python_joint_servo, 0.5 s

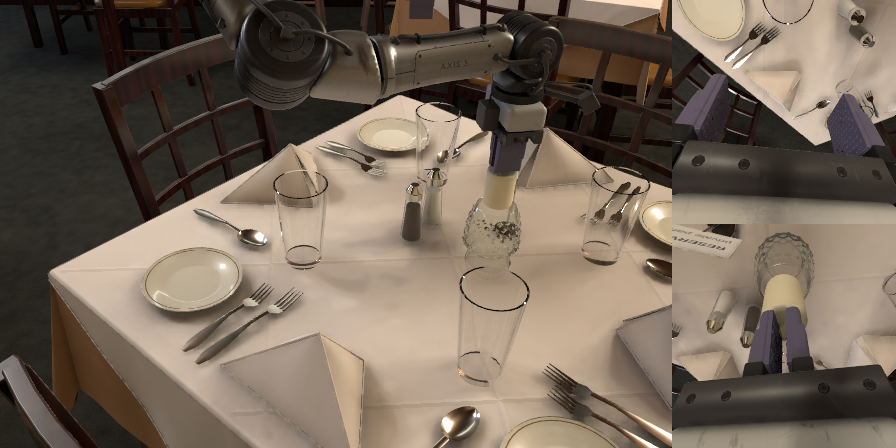R joints 37 33 -40 75 47 -90 12, 564 -322 958, 0 1 -100, 18 -98 -1, 9. L joints 67 9 -82 97 68 -97 85, 447 -56 1109, 0 0 -100, 0 -100 0, 94. Torso joints 537. Camera 340 -1158 1429, -2 82 -58, 100 3 0
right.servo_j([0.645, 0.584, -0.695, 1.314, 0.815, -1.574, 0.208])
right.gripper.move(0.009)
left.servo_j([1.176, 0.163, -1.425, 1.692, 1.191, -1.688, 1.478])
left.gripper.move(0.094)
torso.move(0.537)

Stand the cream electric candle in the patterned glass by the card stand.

right.servo_j([0.626, 0.524, -0.722, 1.155, 0.769, -1.450, 0.152])
right.gripper.move(0.006)
